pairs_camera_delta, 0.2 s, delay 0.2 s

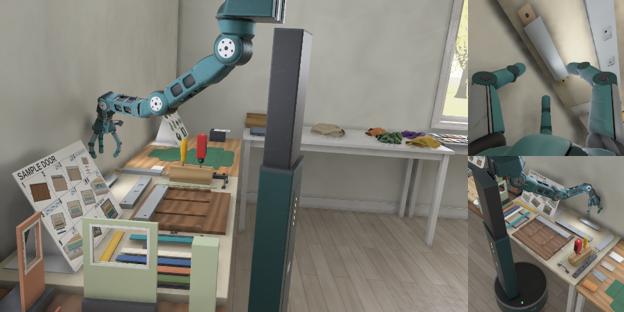R -555 -12 1705, -9 97 24, 49 26 -83, 78, tips 0 -47 152, 41 24 153, -41 24 153. Base. Camera 1379, 7 -97 -24

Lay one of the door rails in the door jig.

position x=-3 y=+35 z=+9 rotation rx=+0.0 ry=+0.0 rz=+0.0 grip=+1 thumb thumb_x=+0 thumb_y=+0 thumb_z=+0 index index_x=+0 index_y=+0 index_z=-1 middle middle_x=+0 middle_y=+0 middle_z=+0 | base forward=+0 left=+0 turn_left=+0.0
